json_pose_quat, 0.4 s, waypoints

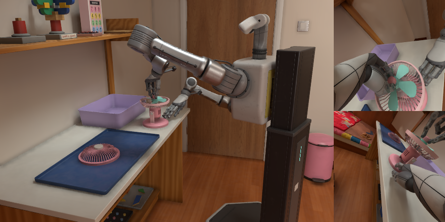R 574 -41 0, 1 5 -100, 10 99 5, 39, tips 30 105 101, 29 155 104, 5 165 111, -19 157 105. L 610 141 177, 0 0 -100, -97 25 0, 17, tips 16 -33 134, 26 -67 136, 5 -64 135, -11 -47 60. Base. Camera -540 1296 594, 64 -70 -30, -74 -67 -3
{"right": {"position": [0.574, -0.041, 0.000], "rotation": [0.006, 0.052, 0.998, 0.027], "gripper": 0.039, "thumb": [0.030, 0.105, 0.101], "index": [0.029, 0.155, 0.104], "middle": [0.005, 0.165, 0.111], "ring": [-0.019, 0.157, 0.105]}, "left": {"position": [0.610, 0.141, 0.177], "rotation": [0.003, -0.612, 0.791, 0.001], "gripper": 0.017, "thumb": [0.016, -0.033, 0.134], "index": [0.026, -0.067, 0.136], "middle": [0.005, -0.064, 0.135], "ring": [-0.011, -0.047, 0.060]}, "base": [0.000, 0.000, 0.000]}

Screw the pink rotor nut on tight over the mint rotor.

{"right": {"position": [0.573, -0.041, -0.006], "rotation": [0.000, 0.051, 0.999, 0.002], "gripper": 0.024, "thumb": [0.030, 0.104, 0.101], "middle": [0.005, 0.155, 0.121], "ring": [-0.019, 0.156, 0.106]}, "left": {"position": [0.610, 0.139, 0.176], "rotation": [-0.001, -0.610, 0.793, -0.003], "gripper": 0.020, "thumb": [0.015, -0.030, 0.134], "index": [0.026, -0.069, 0.136], "middle": [0.006, -0.065, 0.135]}}
